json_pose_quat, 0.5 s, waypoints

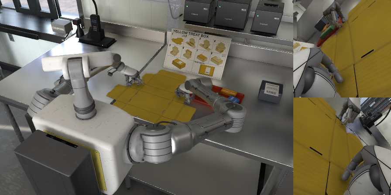R 760 -119 7, 21 9 -97, 30 94 15, 19, tips 16 25 122, 17 74 124, 7 47 80, -11 43 71. L 776 216 7, 21 -11 -97, -20 97 -15, 18, tips 16 -25 122, 18 -73 123, 7 -47 80, -11 -43 72. Base. Camera -410 -446 973, 70 34 -62, 43 -90 -1
{"right": {"position": [0.760, -0.119, 0.007], "rotation": [0.099, 0.162, 0.980, 0.062], "gripper": 0.019, "thumb": [0.016, 0.025, 0.122], "index": [0.017, 0.074, 0.124], "middle": [0.007, 0.047, 0.080], "ring": [-0.011, 0.043, 0.071]}, "left": {"position": [0.776, 0.216, 0.007], "rotation": [0.097, -0.110, 0.987, -0.065], "gripper": 0.018, "thumb": [0.016, -0.025, 0.122], "index": [0.018, -0.073, 0.123], "middle": [0.007, -0.047, 0.080], "ring": [-0.011, -0.043, 0.072]}, "base": [0.000, 0.000, 0.000]}

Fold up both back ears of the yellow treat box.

{"right": {"position": [0.761, -0.114, 0.030], "rotation": [0.099, 0.161, 0.980, 0.065], "gripper": 0.008, "thumb": [0.016, 0.030, 0.122], "index": [0.018, 0.074, 0.123], "ring": [-0.011, 0.044, 0.072]}, "left": {"position": [0.768, 0.199, 0.030], "rotation": [0.095, -0.110, 0.987, -0.068], "gripper": 0.008, "thumb": [0.017, -0.030, 0.122], "index": [0.018, -0.074, 0.124], "middle": [0.007, -0.047, 0.081]}}
